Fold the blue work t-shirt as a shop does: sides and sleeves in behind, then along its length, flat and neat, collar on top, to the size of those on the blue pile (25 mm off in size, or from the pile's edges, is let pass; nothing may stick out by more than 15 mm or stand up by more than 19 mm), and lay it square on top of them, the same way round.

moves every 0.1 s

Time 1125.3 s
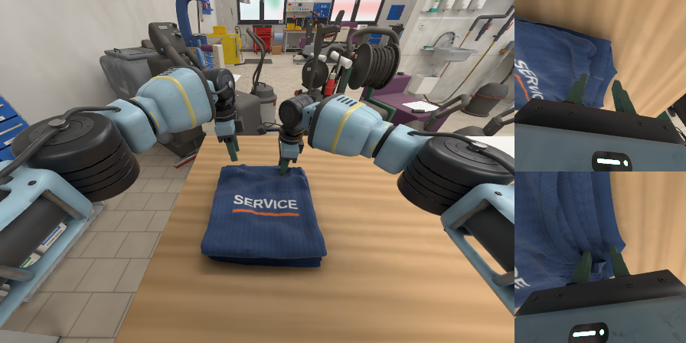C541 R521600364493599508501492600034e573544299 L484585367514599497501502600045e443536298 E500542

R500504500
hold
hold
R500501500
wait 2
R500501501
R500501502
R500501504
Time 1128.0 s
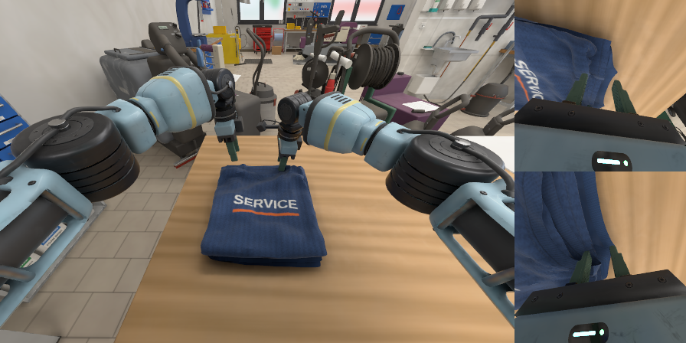C541 R521598370493599511502489599042e568544299 L484585367514599497501502600045e443536298 E500542

R498481500
R499484500500502501500
R500488500500505501500
R502491499500508501500
R503493499500510501500
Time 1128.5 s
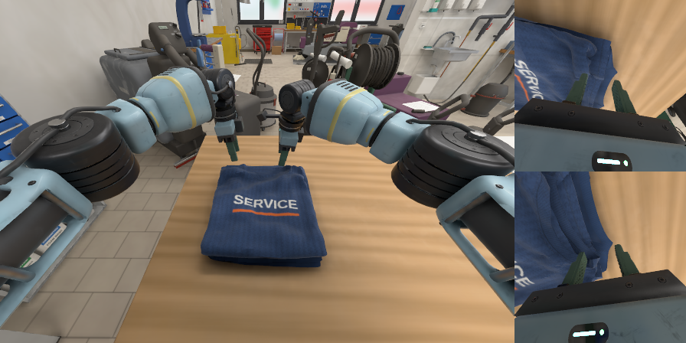C541 R521591370493599512510489599052e568540299 L484585367514599497501502600045e443536298 E500542

R504494499499511501500
R505495498499512500500
R505496498500512500500
R505497498500513501500
R505499498500514502500e508496500
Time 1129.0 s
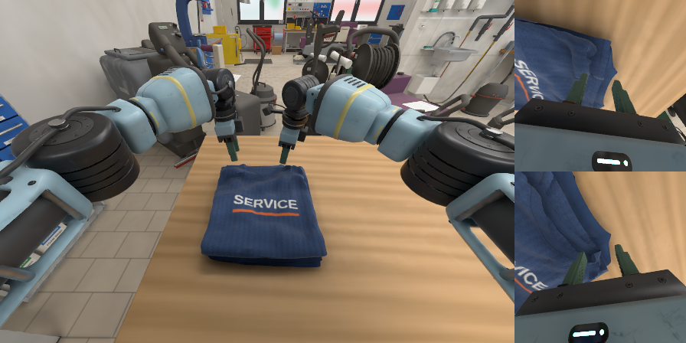C541 R524589369494599513534490594052e572539299 L484585367514599497501502600045e443535298 E500542

R503500498500514502500
R502500499499515501500
R502499499499516501500
R502500499500517502500
R503500499500517502500
